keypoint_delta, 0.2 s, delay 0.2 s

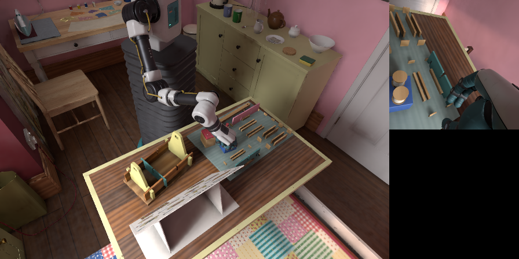R 153 815 654, -1 100 8, 97 3 -25, 25, tips 15 27 124, 23 67 125, 6 67 125, -10 40 66, -22 39 60. Base. Camera 966, 2 74 67, 100 -3 0

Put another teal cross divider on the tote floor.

R569523512505502505500501473t500500500i500500500m500500500l500500500 B500500500
